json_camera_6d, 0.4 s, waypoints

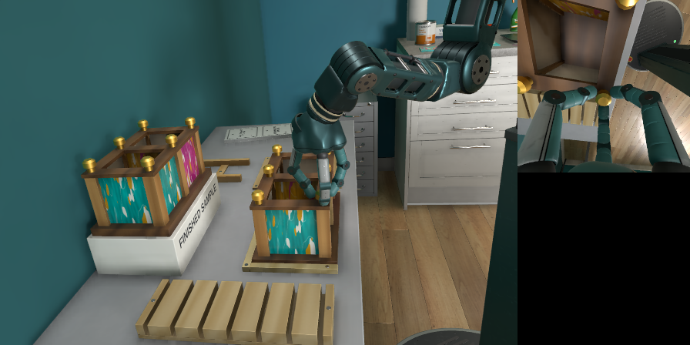R 119 38 799, 12 91 40, 86 11 -50, 24, tips 0 -21 151, 17 10 151, -17 10 151. Base. Camera 525, -11 -91 -40
{"arm": {"position": [0.119, 0.038, 0.799], "rotation": [0.497, -0.405, 0.767, 0.860, 0.111, -0.498], "gripper": 0.024, "thumb": [0.000, -0.021, 0.151], "index": [0.017, 0.010, 0.151], "middle": [-0.017, 0.010, 0.151]}, "base": [0.000, 0.000, 0.000]}

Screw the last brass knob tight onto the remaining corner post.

{"arm": {"position": [0.118, 0.038, 0.800], "rotation": [0.002, -0.405, 0.914, 0.993, -0.106, -0.049], "gripper": 0.022, "thumb": [0.000, -0.018, 0.151], "index": [0.016, 0.009, 0.151], "middle": [-0.014, 0.009, 0.150]}, "base": [0.000, 0.000, 0.001]}
